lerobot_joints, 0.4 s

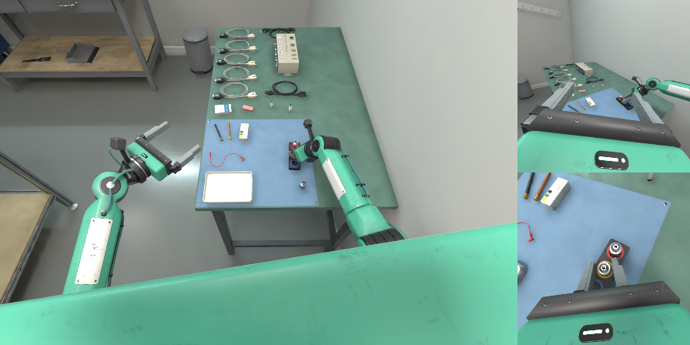R joints 19 9 -7 63 31 -48 148, 702 -247 36, 55 27 -79, 44 -90 0, 31. L joints 1 17 -9 109 -104 39 -59, 591 131 322, 68 -72 -9, -73 -68 -7, 110. Torso joints 931. Camera 124 -11 855, 52 -8 -85, -15 -99 0
{"right_j1.pos": 19.4, "right_j2.pos": 9.4, "right_j3.pos": -7.3, "right_j4.pos": 63.5, "right_j5.pos": 30.8, "right_j6.pos": -48.2, "right_j7.pos": 147.6, "right_grip.pos": 28, "left_j1.pos": 0.7, "left_j2.pos": 17.0, "left_j3.pos": -8.7, "left_j4.pos": 109.4, "left_j5.pos": -103.9, "left_j6.pos": 38.8, "left_j7.pos": -59.0, "left_grip.pos": 100, "t1.pos": 930.7}

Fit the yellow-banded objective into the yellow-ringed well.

{"right_j1.pos": 18.2, "right_j2.pos": 9.9, "right_j3.pos": -6.8, "right_j4.pos": 67.2, "right_j5.pos": 30.1, "right_j6.pos": -50.3, "right_j7.pos": 148.9, "right_grip.pos": 28, "left_j1.pos": 0.6, "left_j2.pos": 17.0, "left_j3.pos": -8.7, "left_j4.pos": 109.5, "left_j5.pos": -103.9, "left_j6.pos": 38.8, "left_j7.pos": -59.0, "left_grip.pos": 100, "t1.pos": 930.7}
